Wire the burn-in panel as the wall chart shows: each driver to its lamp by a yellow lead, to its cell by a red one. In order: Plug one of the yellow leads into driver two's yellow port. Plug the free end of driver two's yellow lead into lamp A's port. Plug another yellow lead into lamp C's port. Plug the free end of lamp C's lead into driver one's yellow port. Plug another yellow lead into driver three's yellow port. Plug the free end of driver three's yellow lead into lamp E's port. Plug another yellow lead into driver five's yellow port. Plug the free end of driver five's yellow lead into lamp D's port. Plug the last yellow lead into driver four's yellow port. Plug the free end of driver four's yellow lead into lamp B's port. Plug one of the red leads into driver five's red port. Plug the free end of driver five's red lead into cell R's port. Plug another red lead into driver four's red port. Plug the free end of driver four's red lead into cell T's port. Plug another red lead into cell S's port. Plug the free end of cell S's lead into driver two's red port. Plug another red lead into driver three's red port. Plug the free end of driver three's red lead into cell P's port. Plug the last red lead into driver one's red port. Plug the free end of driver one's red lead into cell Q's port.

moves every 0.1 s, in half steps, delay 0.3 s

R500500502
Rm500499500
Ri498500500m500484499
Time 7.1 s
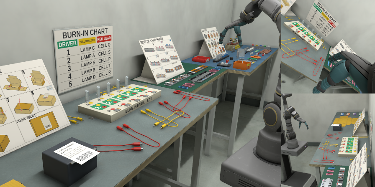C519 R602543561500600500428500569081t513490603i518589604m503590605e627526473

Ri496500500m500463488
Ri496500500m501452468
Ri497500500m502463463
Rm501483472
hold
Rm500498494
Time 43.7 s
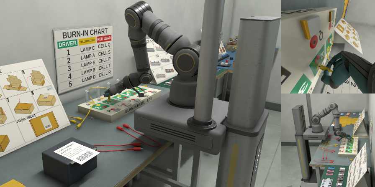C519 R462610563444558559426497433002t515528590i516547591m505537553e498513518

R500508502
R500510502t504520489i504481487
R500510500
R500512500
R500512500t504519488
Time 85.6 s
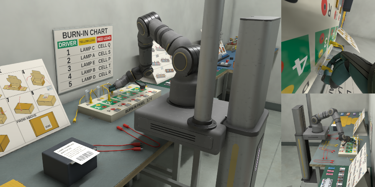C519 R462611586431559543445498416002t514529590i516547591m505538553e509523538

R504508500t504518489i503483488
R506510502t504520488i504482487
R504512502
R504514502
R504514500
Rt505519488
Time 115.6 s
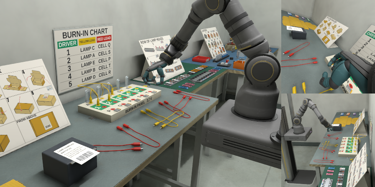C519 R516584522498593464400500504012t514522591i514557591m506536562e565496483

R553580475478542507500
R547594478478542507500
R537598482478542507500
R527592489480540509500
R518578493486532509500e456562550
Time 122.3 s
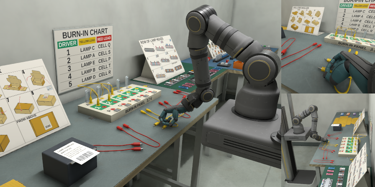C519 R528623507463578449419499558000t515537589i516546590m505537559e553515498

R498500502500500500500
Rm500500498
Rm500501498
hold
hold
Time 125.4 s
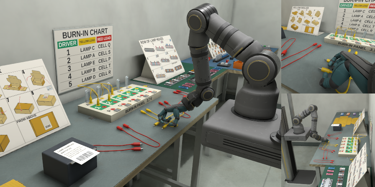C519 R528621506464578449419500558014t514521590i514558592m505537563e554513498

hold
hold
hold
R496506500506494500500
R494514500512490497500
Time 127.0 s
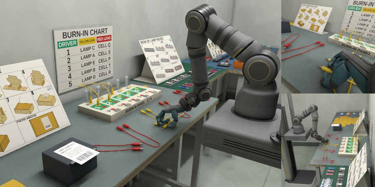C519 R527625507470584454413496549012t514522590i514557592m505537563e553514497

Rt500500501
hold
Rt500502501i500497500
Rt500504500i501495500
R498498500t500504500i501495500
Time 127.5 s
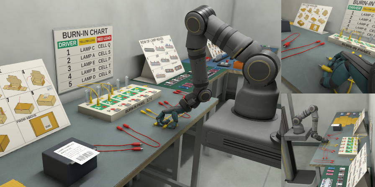C519 R527626507470584454413496549012t515522590i514557592m505537563e552515497

Ri501495500
Rt500502500i501495500
Rt500502500i500495500
Rt500502500i500495500
Rt500500499i500498499
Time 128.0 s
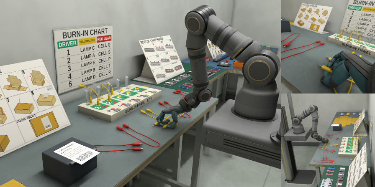C519 R527625507470584454413496549006t515526590i515552592m505537563e552515497

Rt500504497i501495496m500500498
Rt501509495i502491494m500500497
Rt501510495i502491494
R500496500t501511496i502490495m500500497
R500490500t501509497i502491496
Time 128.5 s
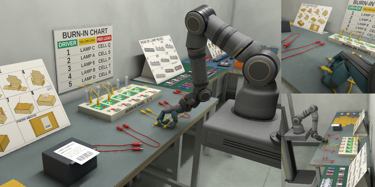C519 R527625507470584454413496549003t515527590i515547592m505537562e553515497

R500480500t501506498i501494498m500500497e503482486
R500470500t501504498i500495497
R500462502m500500497
R502458502
R500462502m500500498
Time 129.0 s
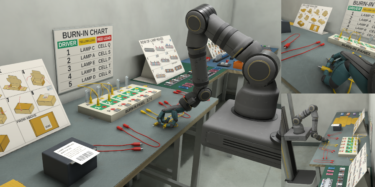C519 R527624507470584454413496549002t515528590i519547592m505537558e553513496

R500468500t501505498m500500498
R500476500t501506498
R500484500i501495497m500501498
Rt501507497i501494497
Ri501493497
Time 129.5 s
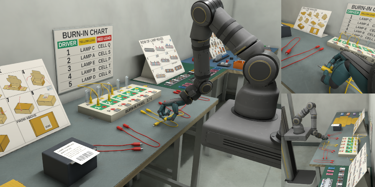C519 R527616507470584454413496549002t515527590i516547591m505537554e557506492

hold
hold
hold
hold
R500488502502498498500t500508497
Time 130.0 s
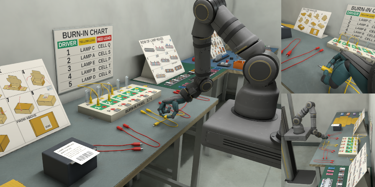C519 R527614507470584454413496549003t515528590i515547592m505538553e558504491

R500472502504496498500i502493496
R502444506508490496500
R505422512510486494500t501508496
R509406526512482493500
R516398539512482493500t502509496i500491495
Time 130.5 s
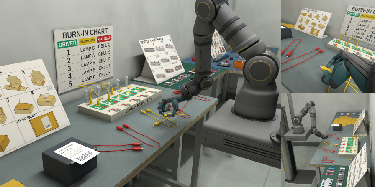C519 R527612507472585455412496548002t515528590i516547592m505538553e559503490

R523394557512482493500t502510495i500490494
R529394571514482493500t502511494i500489493
R532394581514480493500t502513493i501488492
R534396582514480493500
R536396582514480493500
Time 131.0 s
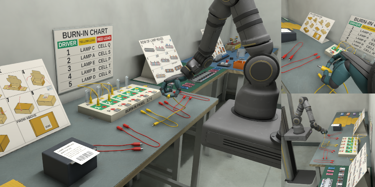C519 R530591514481590460407496536002t515528590i517547592m505538553e575490482

R536402582514480493500
R536418582514480493500
R536438582514480495500
R534464582514482495500
R534482582516482497500
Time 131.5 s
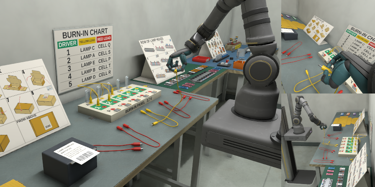C519 R538569532490594468402497522002t515528590i515546592m505538553e585486479

R534496582516482497500
R536500582516482497500
R536500582516482497500
R536500582516480499500
R536500582516480499500
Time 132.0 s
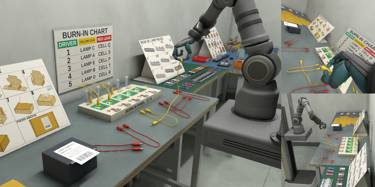C519 R546563550497597477400499508002t515528590i515546592m505538553e579490487

R536500582516482499500
R536500580516482499500
R536500580516482501500
R536500580516482501500
R536500576514484501500
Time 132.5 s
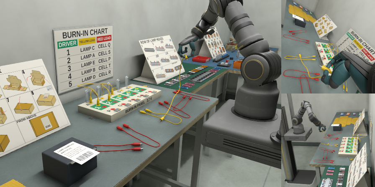C519 R554563568501599488400500493002t515528590i515547592m505538553e575499501

R531500569512488501500
R527500557508490502500
R518500541
R511500527
hold
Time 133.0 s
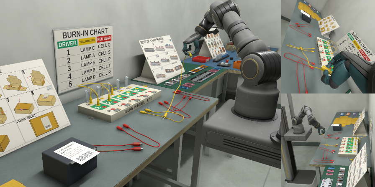C519 R562563585501600498402500481002t515528590i515546592m505538553e579510515

Rt501509495i502491494
Rt500506497i501494496
hold
Ri501494497
hold
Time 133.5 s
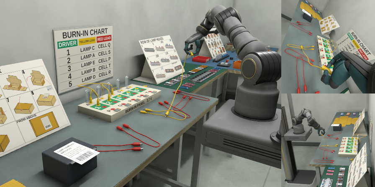C519 R564563589500600500402500479002t515528590i515546592m505538553e583516520

hold
hold
hold
hold
R489488483500498500500
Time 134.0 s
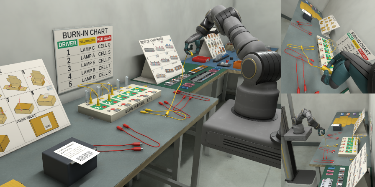C519 R564563589500600500402500479002t515528590i515547592m505538553e583516520

R478472463500492500500
R459452436502484500500
R448438416502478500500
R439430403500474500500t501507497i502492496
R439426401498470498500t501509496i502491495
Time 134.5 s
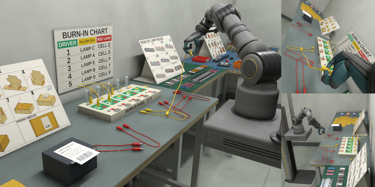C519 R562560586500600500403500477002t515528590i515547592m505538553e582514518

R441424403498470498500t501510495i502490494
R443420409498468500500t501512494i501489492
R446418413498470500500t502513494i502488492
R450414418498470500500t502513493
R454414422500470500500
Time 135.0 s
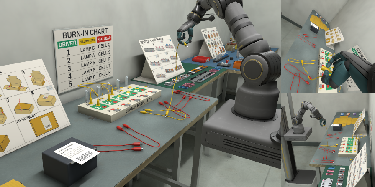C519 R549546566501600501409501458002t515528590i516546592m505538553e576500503

R456414428500472500500
R457418430500478500500
R457424430498484500500
R457434430t501511494i502489493
R457444430t501507497i502493496
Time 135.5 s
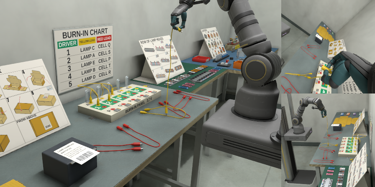C519 R539527549500600501420501439002t515528590i515546592m505538553e576493493

R457456432t500506497i501494496
R457466432
R457484434
R457500438
R459522444
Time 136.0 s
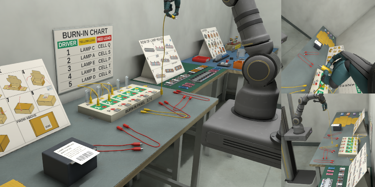C519 R529514533500600501424501435002t515528590i516547592m505538553e578490485

R462540452
R462560462
R460574470t501507497i502492496
R459584484t501509496i502491495
R460588498t501510495i502490494
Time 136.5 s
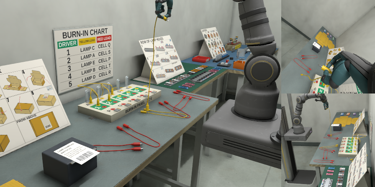C519 R521517521500600500424500435002t515528590i515547592m505538553e581487478

R459592516t501511495i501489493
R460594532t501513494i501488492
R460598550504500504500t501513493
R461598560508500508500i503487492
R459598570517500513500
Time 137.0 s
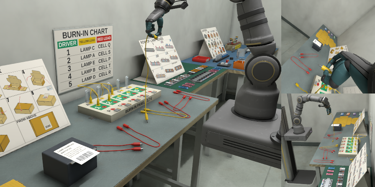C519 R512536519501600500424500435002t515528590i516546592m505538553e579487477

R456594576525498521500
R452588582529498525500
R448584587531500528500
R444580591533500528500
R440578593534500530500
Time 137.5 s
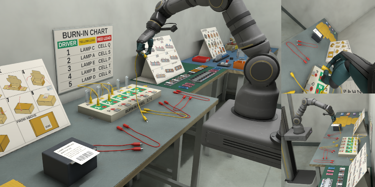C519 R502557533492599510424500435002t515528590i515546592m505538553e567494484

R441576595534500530500
R441576595534500530500
R444580591534500530500
R448582587534500530500
R452586580534500530500
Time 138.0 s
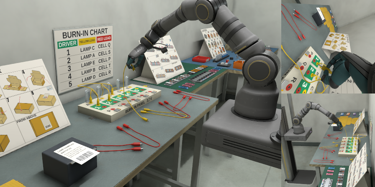C519 R490574553472591531425500434002t515528590i515546592m505538553e559504493

R454586578534500530500
R457584572533498528500
R461578566531500526500
R470568552525500523500
R478554537517500517500
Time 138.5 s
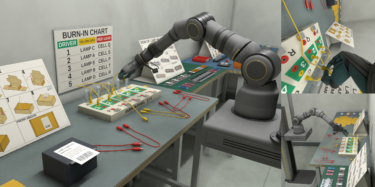C519 R478592571455573551425500434002t515528590i516546592m505538553e555521505

R487540523511500511500
R492526510
R498514504t501509495i502492494
Rt501507497i501494496
hold
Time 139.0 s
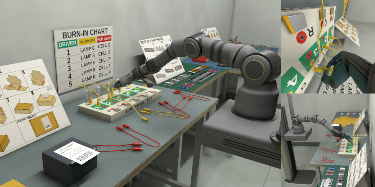C519 R472605581446559560426499433002t515528590i516546592m505538553e555539513

hold
hold
hold
R498502500500500498500
R498506498502500496500
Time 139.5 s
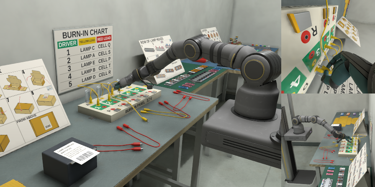C519 R472606581446558560425499433002t515528591i516546592m505538553e555541514

R498510498t501508496i501493496
R498514498
R500514498t501509496i502492496
R500514498
R500512500i502492495
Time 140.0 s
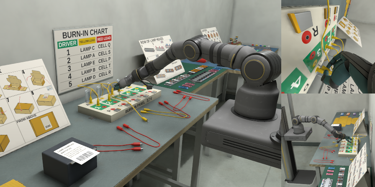C519 R472607581447559561425501433002t515528590i516546592m505538553e555542513

R500512500t501509495
R502510500500500498500t502510495i499491494
R506510498t503511494i499490493
R508512498t504512494i499489493
R508512496t504513493i499487492
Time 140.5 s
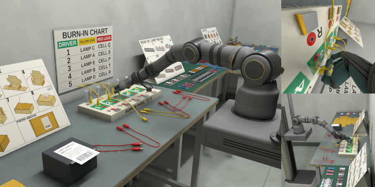C519 R471610580447559561425501433002t514528590i519546592m505538553e555544514

Ri502488493
R502508496500500500500
Ri503488492
hold
hold
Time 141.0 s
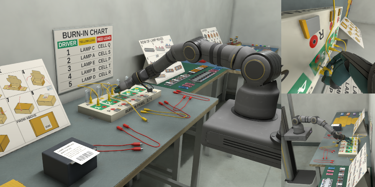C519 R472611580447559561425502433002t513528590i516546592m505538553e555543514

R502500498
R502494498
R500488500
R498484500
Rt503510495i502491495
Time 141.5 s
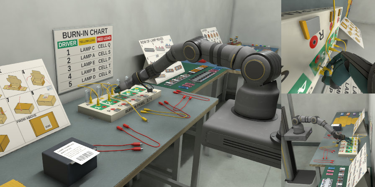C519 R473611580447559561425502433002t513528590i515546592m505538553e555543513

Rt503506497i501495497
hold
Ri500494496
hold
hold
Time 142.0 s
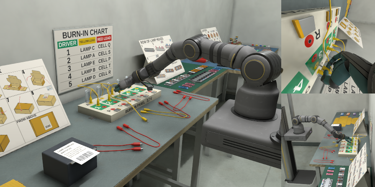C519 R472609580447559561425502433002t515528590i516547592m505538553e554541513

hold
R498500504502500498500
R496502506506500496500
R494504506506500494500
R496506504
R498504504502500496500
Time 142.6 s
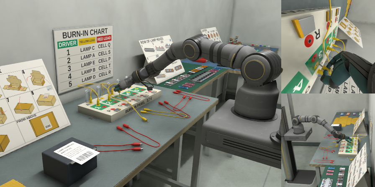C519 R472609580447559561425502433003t516527590i515546592m505538553e554541513

R500506502502500498500
R500506502
R500510500
R504508498
R506508496
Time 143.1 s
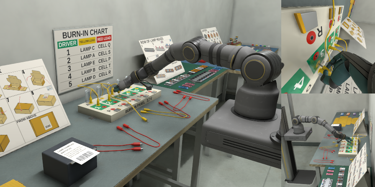C519 R471610581449559563426507433003t516527590i515546592m505538553e554543513

R508508494t500507497
R508510494t501509496i502492496
Rt501510496i502491495
R506506498t502511495i502490494
R504504500t502512494i501488492
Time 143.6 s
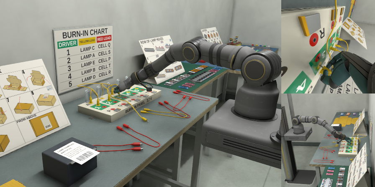C519 R472611580449559563426507434003t516527590i515547592m505538553e554543513

Rt502513493i501487491
hold
Rt503515491i503485489
R504506502t504519489i504481486
R504508502t504520488
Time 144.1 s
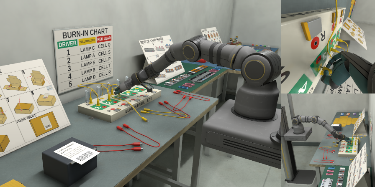C519 R473612579449559563426507433002t515528590i516547592m505538553e554542513

R504510502i505480485
R504512502
R502510502
R504512502t504521487
hold
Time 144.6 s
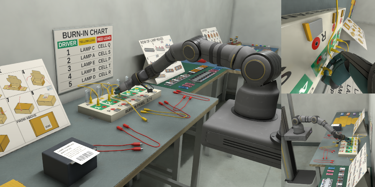C519 R473612579449559563426507433002t514528591i515547592m505538553e554543513

hold
hold
hold
R504512504
R504514504
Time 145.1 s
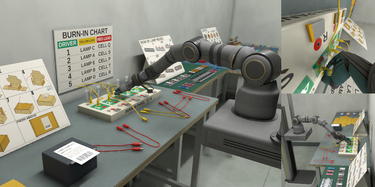C519 R473613579449558563426507433002t514528591i515547593m505538553e554543513

R504518504
R504520504
R504522504
R504522504
hold
hold
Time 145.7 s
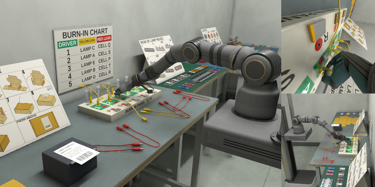C519 R473613579449558563426506433002t514528591i515547593m505538553e554544513

hold
R502506502
R502500502
R502496500
R502492500
hold
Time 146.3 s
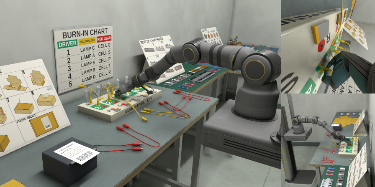C519 R473614579449559563426506433002t513528591i515547593m505538553e554545513

R502492500
hold
hold
hold
hold
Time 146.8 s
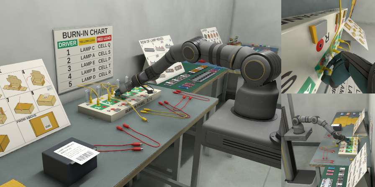C519 R473614579449559563426507434002t515529591i515547593m505538553e554543513

R502498500
hold
hold
hold
hold
hold
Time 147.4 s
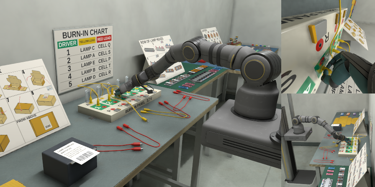C519 R473614579449559563426507433002t515528591i515547593m505538553e554543513

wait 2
Rt503519488i505481485
Rt501510495i502490494
Rt500499500i500499500
Ri500501500
Rt500498500i500502500
Rt500498500i500502500
Rt500496500i499503500
Rt500493500i499509498m500499504
Rt499496499i499507498m500500505
Rm500500505
Rm500500505
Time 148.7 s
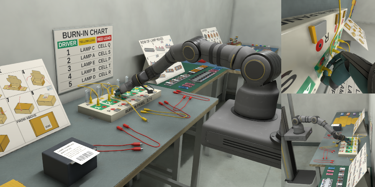C519 R473614579449559563426507434006t515526591i515550593m505538553e554543513

R502496498t500501500m500499504
R508492492m500499504
R517482479
R526472467
R532454458
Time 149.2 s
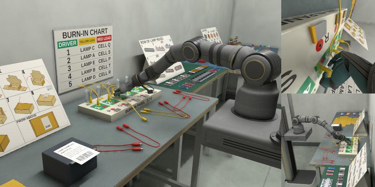C519 R473614579449559563426507434013t514522590i514557591m505537560e554543513

R534434458
R528414463498502498500
R522400467494504496500
R516394467488512491500
R516390465479518487500
